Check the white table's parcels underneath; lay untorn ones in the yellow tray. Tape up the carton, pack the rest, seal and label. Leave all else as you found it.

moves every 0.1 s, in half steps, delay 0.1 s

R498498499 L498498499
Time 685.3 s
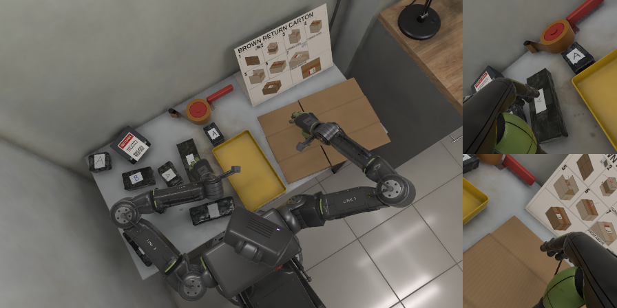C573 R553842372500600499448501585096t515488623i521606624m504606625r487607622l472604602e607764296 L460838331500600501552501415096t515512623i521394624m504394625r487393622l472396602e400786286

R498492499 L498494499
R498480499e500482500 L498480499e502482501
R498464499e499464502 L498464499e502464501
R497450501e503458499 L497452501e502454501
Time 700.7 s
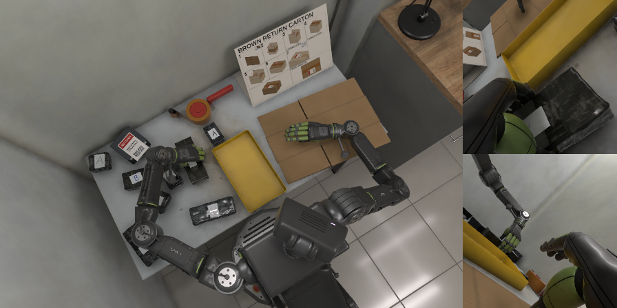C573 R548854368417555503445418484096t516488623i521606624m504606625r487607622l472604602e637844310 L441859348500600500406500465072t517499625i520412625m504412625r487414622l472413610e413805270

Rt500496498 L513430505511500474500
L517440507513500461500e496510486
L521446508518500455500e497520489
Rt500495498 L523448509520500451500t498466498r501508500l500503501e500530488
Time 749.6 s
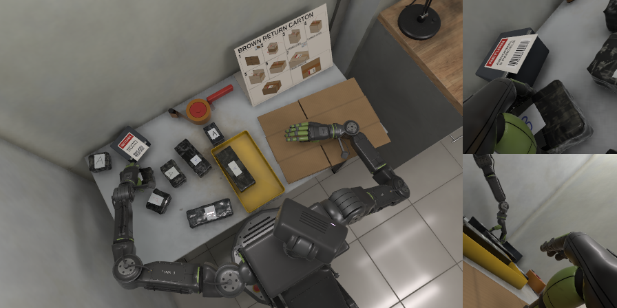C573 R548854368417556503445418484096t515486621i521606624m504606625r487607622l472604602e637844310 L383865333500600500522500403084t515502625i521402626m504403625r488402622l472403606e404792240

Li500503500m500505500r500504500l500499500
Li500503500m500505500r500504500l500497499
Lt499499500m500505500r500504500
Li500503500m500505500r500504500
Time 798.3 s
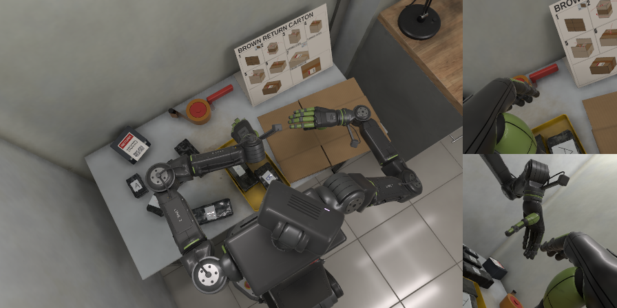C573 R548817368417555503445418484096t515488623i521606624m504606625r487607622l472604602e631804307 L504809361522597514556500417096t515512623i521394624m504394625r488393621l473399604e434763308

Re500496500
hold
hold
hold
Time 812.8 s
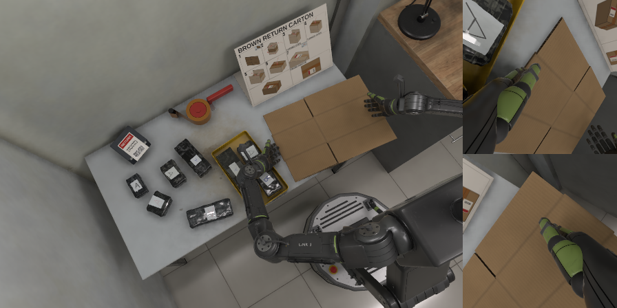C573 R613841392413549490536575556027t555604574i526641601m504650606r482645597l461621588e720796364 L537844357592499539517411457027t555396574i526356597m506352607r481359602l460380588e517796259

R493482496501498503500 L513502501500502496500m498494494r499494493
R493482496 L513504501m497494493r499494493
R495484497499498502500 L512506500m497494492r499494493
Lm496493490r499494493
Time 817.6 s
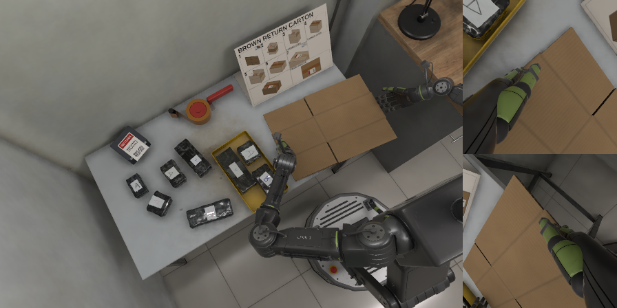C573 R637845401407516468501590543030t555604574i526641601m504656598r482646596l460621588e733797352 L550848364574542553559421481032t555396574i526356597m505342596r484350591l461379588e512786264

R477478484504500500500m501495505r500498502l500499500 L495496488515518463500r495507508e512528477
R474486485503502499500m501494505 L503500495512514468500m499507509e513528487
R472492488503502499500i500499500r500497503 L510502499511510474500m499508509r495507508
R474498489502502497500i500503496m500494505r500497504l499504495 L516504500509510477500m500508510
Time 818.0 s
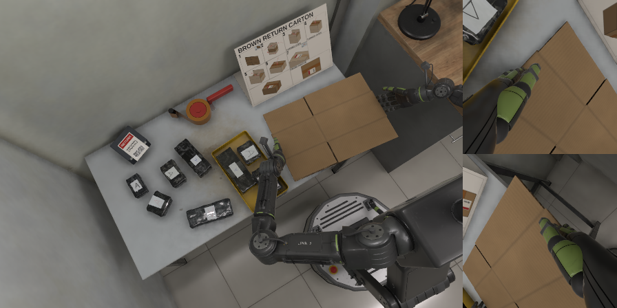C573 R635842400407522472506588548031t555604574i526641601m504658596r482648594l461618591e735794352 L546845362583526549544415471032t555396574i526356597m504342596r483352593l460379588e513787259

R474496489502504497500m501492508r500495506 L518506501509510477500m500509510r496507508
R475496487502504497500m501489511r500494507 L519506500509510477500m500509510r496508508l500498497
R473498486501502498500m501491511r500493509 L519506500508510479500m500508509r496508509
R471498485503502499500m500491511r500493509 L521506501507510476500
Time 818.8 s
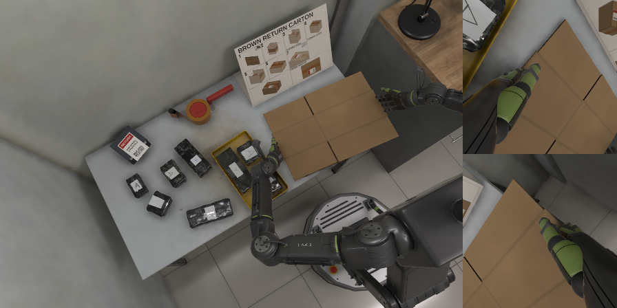C573 R630843398410540482525581554030t555604574i526639602m504658595r482649592l461621588e732795355 L543844360587516546534413465031t555396574i526356597m504344599r483355597l460379588e514790257

R468498483502502501500m501486516r500488513 L525506501508512475500m501508509
R466498482502502501500r500487514 L527506502506512474500m501508510
R465498484501502503500r499487514 L527506502506512474500r496508508
R464498483499502502500i500499500 L527506502508512475500m501510511
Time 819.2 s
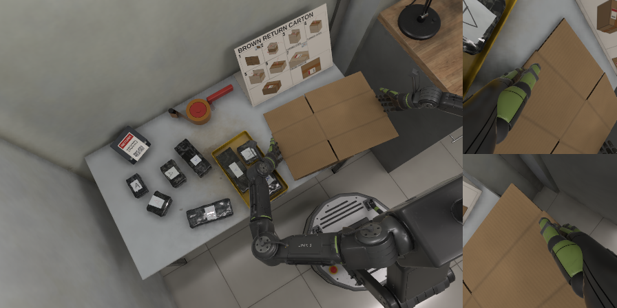C573 R628843398413548488534575557030t555604574i527641600m505657597r483649593l460621588e729797356 L542844360589511544530412462031t555396574i526356597m505344599r483355597l460379588e515792257

R462498482498502503500i500503496m500486516r499487514e479514508 L527506502509512473500m500511512
R463496480499500506500m500485516r499486515 L528506503506512474500
R463492480498498508500m500486516 L534506506505512475500m499511512
R463486480495496513500m500485516r499485516 L538506506r496506506
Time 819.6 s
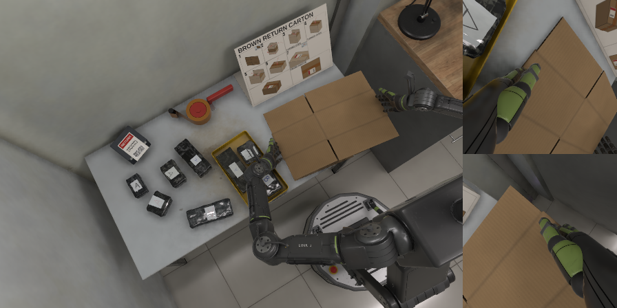C573 R625843398416554493541571558030t555604574i526641601m504657597r483649592l460621588e726799358 L541844359591507542525412460030t555396574i526356597m505345600r482356598l460379588e515793257

R464482479493494517500i500499500m500484517r499484517 L543506507m499512512
R464482479492492518500i500503497r499482518 L546506509m499512512
R464484479m500482519r499481519 L545506510505510475500
R464490479m500481520 L546506509
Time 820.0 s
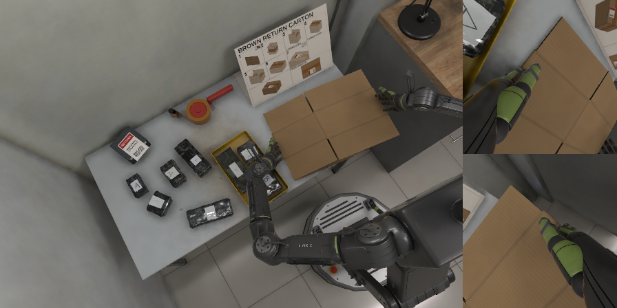C573 R624839397417555493541570558031t555604574i526640601m505658596r483650591l460621588e724799359 L541844359590508542526412460031t555396574i526356597m505344599r482355597l460379588e515793257

R466496480491494520500i500500499m500480520r498481519 Lm499513513r496506507
Ri500500499m500479521r498480520 Lm499514514
Ri500500499m500478521r498479521 Lm499515515
R467504481491492520500i501503496m499477521r498478521 Lr497509509
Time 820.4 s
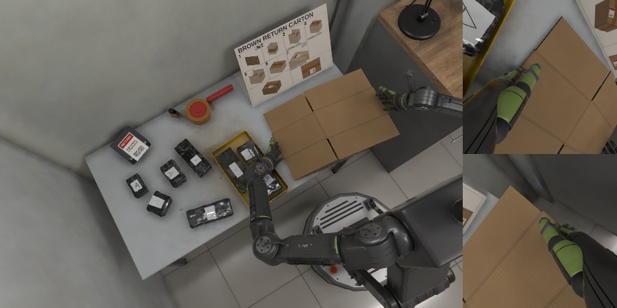C573 R624838397417555494542570558030t555604574i526640601m505658597r483649591l460621588e724798359 L541844360590508543527412461031t555396574i526356597m505344599r482354597l460379588e515793257

R473494482488490523500m499476522r498477522 Lm498516515r497510510
R484482484484486530500m499475522r498476522 L540508507505512475500m498516516
R496468486485484537500m499475522r498475522 L542508508504510477500r497508507
R505456487487482541500i500503496m499475521r498475521 L546508509504506481500m497516514
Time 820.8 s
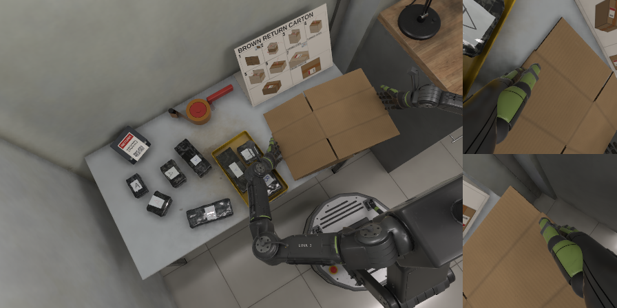C573 R626835397414550490536573558028t555604574i527640601m505654601r483645597l460621588e727796359 L541844360590509542527412461029t555396574i526356597m506347602r482355598l460379588e515793257

R502448478499484537500m499477518l500499500 L556508512499502490500m497514513
R495450465514490531500r498480515 L566510518492498502500
R488464453528494531500m499482512r498485510 L569510520490494508500m496514513
R486482445537494531500m497487509r499494504l499504495 L566510518491490511500r498506507
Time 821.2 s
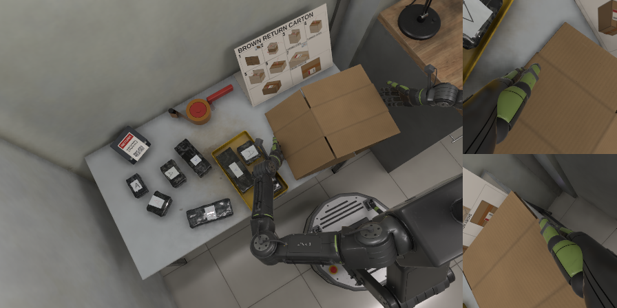C573 R629824394408537488520572567021t555604574i526641601m506639615r481626614l461618591e737789355 L547845362585522547540414467027t555396574i526356597m506351606r481358600l460379587e514790258

R487492448544496528500m499502499r501513490 L546506516491488515500m497509507r501499500
R483500446549498527500i500502497m500507496r501521484 L540506512491490515500m497507506r502499499e500494532
R478506447550500525500m501515489r501518485 L529506510493490512500m498504503r502496496
R469514449550500525500t499500501i500502496m501514489 L522504506495492509500m499501501r501495495
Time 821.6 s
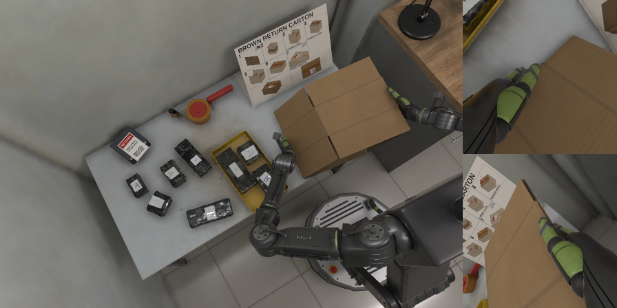C573 R625822384403522496507546588021t557603574i526642599m504637617r482639604l460620588e742797342 L555848366576538553555420478024t555396574i526356597m503359614r481361603l460379587e513787264

R460522453549500524500i501502496m501511490r501503496 L514504504497496505500m499500500
R453526454546500520500t498501501i502501497m500509491 L510502503m499499499r500498497
R445522456539500516500t497501500i504497502m500504496 L509502501499500497500m499497498
R440520460531498514500t495502500i505500498m500503496 Lm499497497
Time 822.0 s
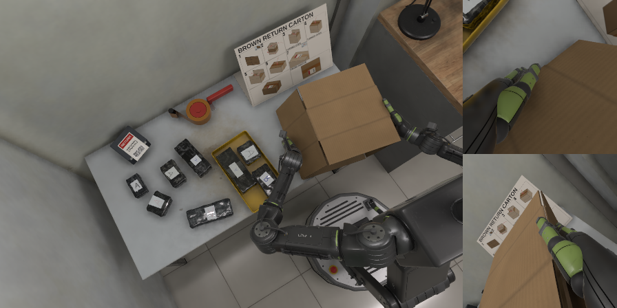C573 R617826374400507502503514599031t559602575i523644596m504652604r483644598l460621588e731819315 L556848367572543554560422482025t555396574i526356597m504355611r482356598l460379587e513788267

R447516468522498510500t495502500i505500497m500501499 L504498493507502500500m499498498
R459510478513500505500t495502500i505502495 L507494483520502505500m499497498r500499500
R478504487t500500499 L512488472533502510500m500497497l500499498
R492500493502498501500t502500499i501498500 L515482463543502514500m501495495
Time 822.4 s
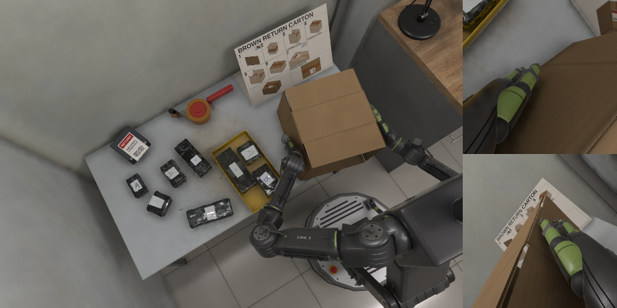C573 R606829369400501502502500600031t553604575i529645593m505656599r483645597l460621588e714829298 L557848365571540558563426474028t555396574i526356597m503350606r482355597l460378586e513789264

Ri500500499m499497504r500499501 L518478462549502515500m501497496
Ri499500500r500500501 L519476465550502513500m501498497l500499498
R503500499i499500501m499496505r500499501 L515476467548504512500l500499498
Rt501500500i498499504m499497504r500500501 L514476469549506515500l500499498
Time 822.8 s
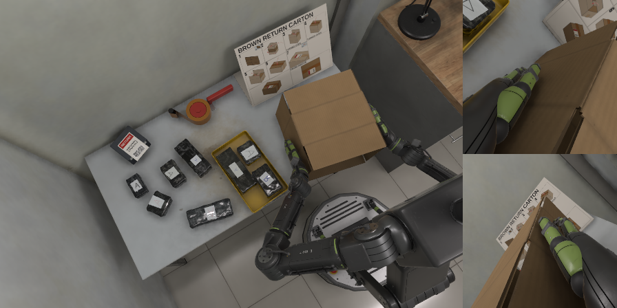C573 R606829368400500502502499600031t556604574i529645592m505656599r482645597l460621588e712830297 L560843357568526568570448450029t555396574i526356597m504347602r482355597l460378586e518796247

R502502501 L512478472547504514500l500499497
R500516500i499501499r500500499 L509484477536502510500l500500497
R500532500i499499502m500497503 L508490486524502507500l501499497
R498544499i499498503m500497504 L508494498l501501498
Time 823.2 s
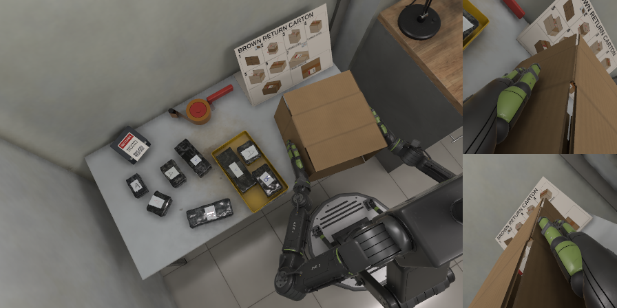C573 R606831368400500502502499600031t557604574i528646594m504655601r483644599l460621588e712830296 L562839351569513572572472436029t555396574i526356597m504347602r482354597l459376584e533808230

R497546498t499500501m500497503r500499501 L510496503504500500500l501500498
R490532497t498500501m500497502r500502497 L514496508
R489516496 L515496509r501503502l501501501
R490506497t498500501m499496503r499503496 L514496508m501501502r501504504
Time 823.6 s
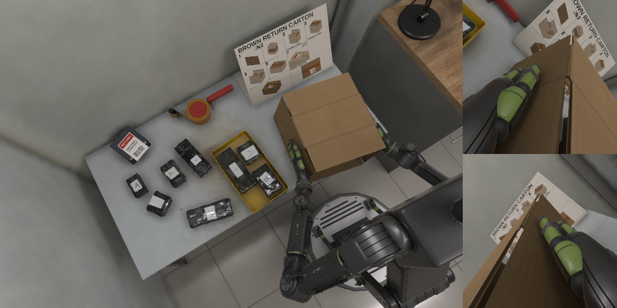C573 R605839368400500503503499600030t556604574i528645595m505654601r484643600l460621588e706831292 L563839351568513572573475436030t555396574i526356597m504345600r481352594l460375579e537811228

Rm499497503r498503496 Ll500502504
Rt498500502i498497503m499498503 L511496504i501501501m501503504r501502503l500502505
Rr498502496 Lr501503504l500503505
R495500497i498496504r498502495 Lm500504504l500503505
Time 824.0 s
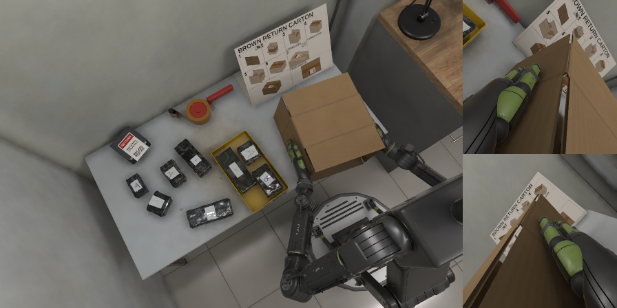C573 R605839368400500503503499600030t556604574i528645595m505654601r483644599l460621588e705831291 L563839352567513573573475437031t555396574i527356596m504345600r482352593l460374580e538812228

R495480501492496498500t499499502i498496505m498495505 L509476508497504494500r502505506e481486509
R492450505482496494500t500499502r499503495 L507446511487504490500l500503505e447458522
R491418511473496491500m499495506r501500500l500499500 L503418518478502487500m501503504r502505506l501503504e416428541
R490400513465496489500i500495505r501498504 L499402521468502483500i500501501m501503504r502505506l501504505e406410553
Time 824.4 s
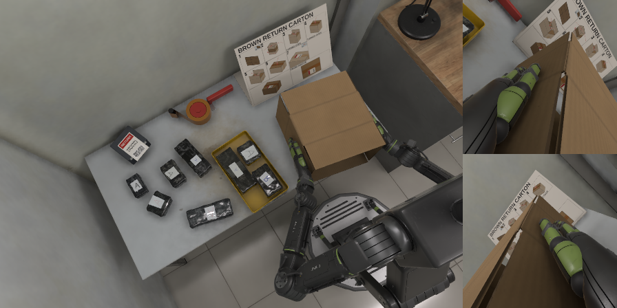C573 R604832369400503503504507600031t554604576i526645595m504655600r481647594l460621588e710830297 L563832353568515572572467439030t555396574i527356596m504346601r482354596l459376583e533808230

R489394514460494486500t501499500i500495505r501498503l500502498 L497398524464502483500m501503504e418410561
R487394518458492485500t502500499i500496505m500494506 L497398524462502482500t501500500r501505505l501504504
R482396522459490483500t500501498i500496505l500503497 L498398527460500481500i500499499
R480400526457488482500m500494506r500499501l500503497 L494402529458500480500
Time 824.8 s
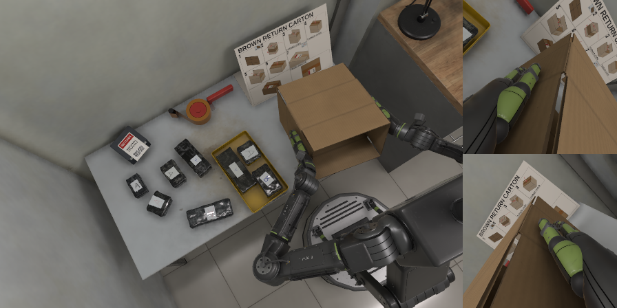C573 R602811374401515500505535593031t556603575i526644597m504654601r482646596l460622587e718824329 L561811357569526568568443454029t556396574i527357598m505348604r482356599l460378586e515790242

R479408532454488480500m500494507l499502497 L493410535458500477500t501501500r501503504l502503503
R476422537452488479500i500496504r500499502 L492426542454498475500m500501501r501502503
R474438540450488478500r500499502l500499500 L491442543454498475500t499500501
R470452543450488478500l500499501 L488456544454498475500r501502502l501503503
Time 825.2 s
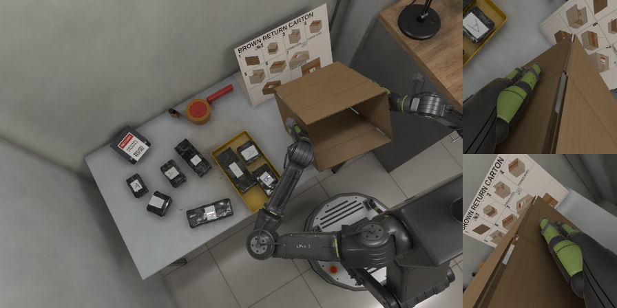C573 R598794383405530488510563577030t555604574i526643597m504654601r482646597l460624584e703812358 L557795365571536560557421480029t556397574i527356596m505348604r483357599l461379586e511782261

R467466543450488478500i500496504m500493508r500499501e432426569 L488470544454498473500m499500500
R467480543449490479500r500498502e435430555 L487486546454498473500l501502503
R467496543449492479500r500498502 L486502547455498474500t500500499m500500499r501501501e523476588
R466518542450492478500i500496504m499493507 L484524546455498471500m500500499l501502503e529480585
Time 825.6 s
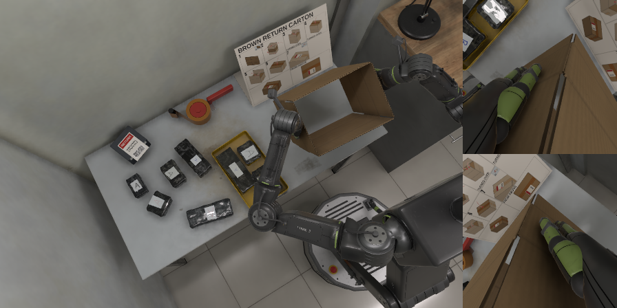C573 R592790394413539471521584550030t555604574i527643597m505655601r482645597l460623585e688797373 L552791373577542548541410513029t556396575i527356596m505348604r483356599l460378586e513778282

R467538536454494480500 L486542543458498473500t500500499m500499498r500501501l501501502
R472554528463496485500i500496505 L491558534467498478500t499500500
R481554517473498491500m499492508 L500558523477498484500t501500500r499501501l500501501
R489536503486498496500m499492509 L507538511489500491500l500502502
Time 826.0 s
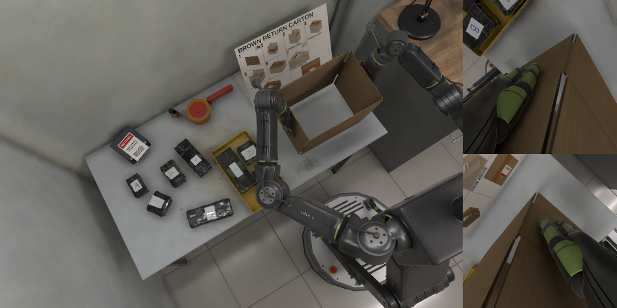C573 R587801403421542456535591524030t555604574i527644596m505654601r482645597l460623585e674789377 L548802381584540537525412540029t554396574i527356596m505347602r484356598l461376585e519776297

R495516492 L511518504r498501501l499502502
Lt500500501
R496496491m499491509
R495496492497500505500i500496504m498492509
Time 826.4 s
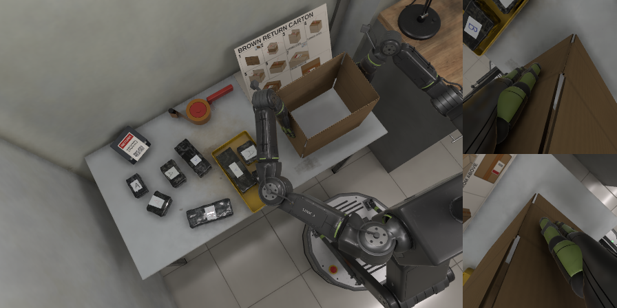C573 R587805403422543455537590522030t555604574i527644597m505654601r482645597l460623585e672789377 L548806382585540535524413543030t556396574i527356596m505347602r482356598l459378586e522778300

Rm498492509
R493500496495500504500m498491509 L513498498504500500500t501500500r501500500l501501500
R490512501490500501500m499493507 L519502488515500506500t499500500
R489520496485496498500 L519506488521494508500t501500500l501501500
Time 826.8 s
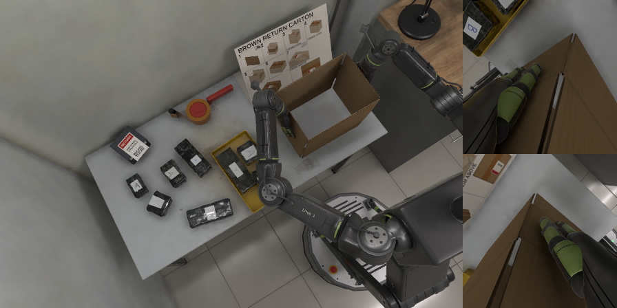C573 R587806404422543455538590520029t555604574i527643597m505654602r482645598l460623585e672789377 L548807381584541536525412541030t557396574i527356596m505347602r482356598l459378586e521778299

R493522477485486498500m498491508 L510504503521486508500t497499500l502500499
R501516454489476498500e492502498 L497502528517476507500t495498500r500499500l502500499
R507506432493468500500e513496505 L489500554510468503500t497499500l502500498
R510496424495464504500m498490509e524490510 L489498566504466500500t500500501l501499497
